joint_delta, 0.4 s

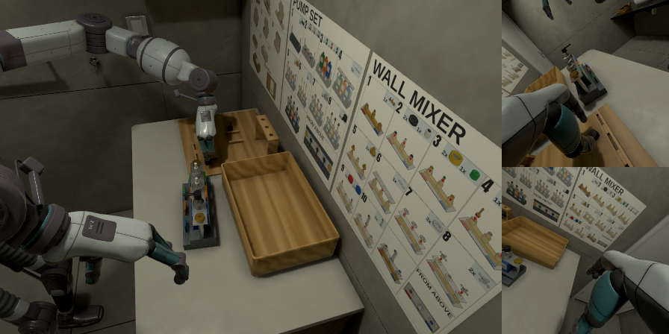R joints 62 60 -16 125 61 -99 38, 613 -354 1210, 1 0 -100, 100 0 1, 119, tips 21 -14 152, 30 130 154, 6 130 154. L joints 98 54 -93 87 118 -58 -65, 720 254 950, 1 0 -100, -8 100 0, 18, tips 21 -31 153, 22 -85 155, 8 -54 93. Torso joints 512. Camera 765 -637 1711, 10 72 -69, 99 -11 2

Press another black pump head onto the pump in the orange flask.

Rt500500500i500500500m500500500 L495499501499498504498501t500500500i500500500m500500500
